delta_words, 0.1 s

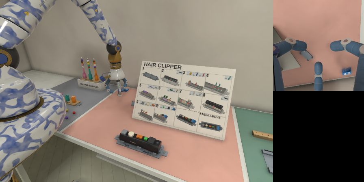R -113 380 754, 0 100 0, -31 0 95, 51, tips 0 -33 134, 29 17 134, -29 17 134. Base. Camera 467, -1 44 90, 100 2 0

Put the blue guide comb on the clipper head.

R right 2 down 7 away 52 tipaway 1 ccw 19 open 1t500500500i500500500m500500500
